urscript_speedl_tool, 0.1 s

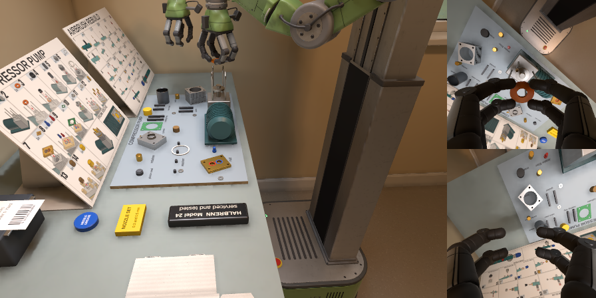R -158 268 1098, 0 100 0, -29 0 -96, 45, tips 18 -31 131, 18 30 131, -18 30 131, -18 -30 131. L -19 268 880, 0 100 0, 65 0 -76, 18, tips 18 18 130, 18 -16 130, -18 -16 130, -18 18 130. Base. Camera 1278, 0 55 84, 100 0 0

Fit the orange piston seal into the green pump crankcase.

speedl(in_tool([0.000, 0.000, 0.000, 0.00, 0.00, 0.00]), a=5) # right
rq_move(164) # right
set_thumb([0.000, 0.000, 0.000]) # right
set_index([0.000, 0.000, 0.000]) # right
set_middle([0.000, 0.000, 0.000]) # right
set_ring([0.000, 0.000, 0.000]) # right
speedl(in_tool([0.001, 0.001, 0.066, 0.00, 0.00, 0.00]), a=5) # left
rq_move(248) # left
set_thumb([0.000, 0.000, 0.000]) # left
set_index([0.000, 0.000, 0.000]) # left
set_middle([0.000, 0.000, 0.000]) # left
set_ring([0.000, 0.000, 0.000]) # left
set_base([0.000, 0.000, 0.00])
